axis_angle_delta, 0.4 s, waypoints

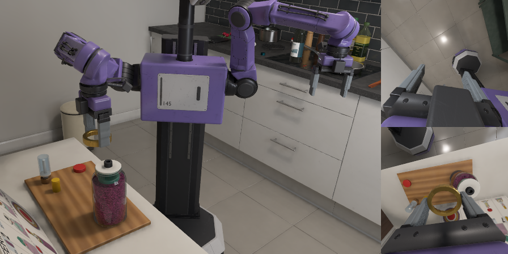R 583 -231 236, -1 0 -100, 79 61 0, 75. L 343 475 314, 0 0 -100, 0 -100 0, 94. Base. Camera 1463 -9 687, -91 3 -42, 1 100 6

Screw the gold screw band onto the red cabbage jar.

right position: 5.8 3.8 -1.7; rotation: -0.01 -0.03 1.00 13.5; gripper: 6.5
left position: 0.0 0.0 0.0; rotation: -0.85 0.53 -0.01 0.1
base: 0.0 0.0 0.0
